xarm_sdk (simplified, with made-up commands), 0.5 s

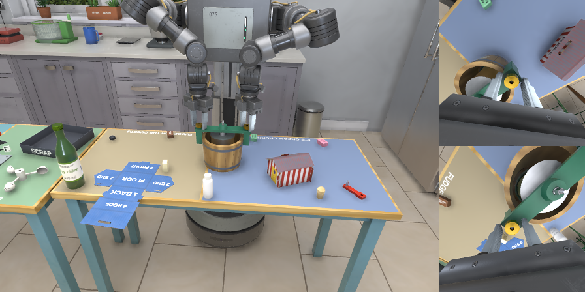R 447 -78 178, 0 0 -100, 47 88 0, 42. L 436 114 178, 0 0 -100, 73 68 0, 40. Base. Camera 1457 124 702, -85 -10 -52, -12 99 1
right.set_servo_cartesian([447.2, -78.1, 177.6, 179.9, 0.0, 151.7])
right.set_gripper_position(323)
left.set_servo_cartesian([436.0, 114.0, 178.0, 179.9, -0.1, 133.2])
left.set_gripper_position(311)
base.move(0.0, 0.0, 0.0)

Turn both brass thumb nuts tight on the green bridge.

right.set_servo_cartesian([447.7, -77.9, 178.4, 179.9, 0.1, 148.0])
right.set_gripper_position(207)
left.set_servo_cartesian([435.8, 113.7, 179.4, 180.0, 0.0, 129.4])
left.set_gripper_position(202)
